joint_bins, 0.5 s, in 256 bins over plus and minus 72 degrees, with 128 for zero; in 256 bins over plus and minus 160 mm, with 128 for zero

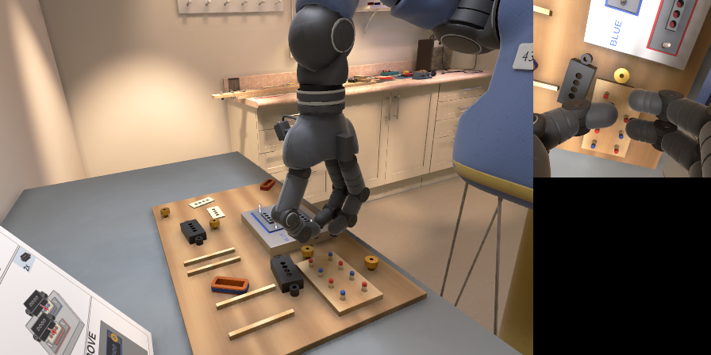R joints 120 23 -117 131 -62 12 -1, 545 -46 66, 1 -1 -100, -96 -27 0, 8, tips 0 -16 158, 15 15 161, -15 15 160. Torso joints 607. Camera 749 333 319, -30 -89 -36, -94 34 -6

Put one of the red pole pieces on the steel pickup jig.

123 112 133 123 130 125 128 13 128 128 128 128 128 128 128 128 128 128
